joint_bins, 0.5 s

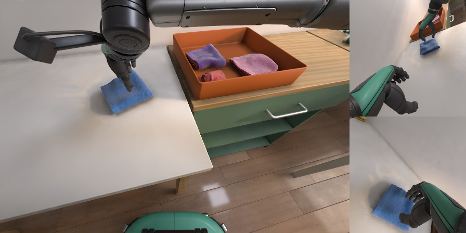R joints 127 16 -91 107 63 -66 66, 527 137 873, 15 8 -99, 83 54 16, 42, tips 15 18 124, 21 76 125, 4 75 125, -12 76 122, -27 78 109. L joints -20 67 80 108 110 -91 -30, 415 470 931, 12 -9 -99, -82 55 -15, 66, tips 15 -6 124, 21 -88 125, 4 -88 125, -12 -88 121, -27 -88 110. Torso joints 82. Base. Head 0 32. Camera 245 0 1087, 59 0 -80, 0 -100 0

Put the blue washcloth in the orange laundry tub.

123 139 118 153 104 134 148 112 128 128 128 128 128 128 128 128 128 128 128 128 128 128 128 128 128 127 128 128 129 128 175 128 128 128 128 128 128 128 128 128 128 128 128 128 128 128 129 128 128 128 128 128
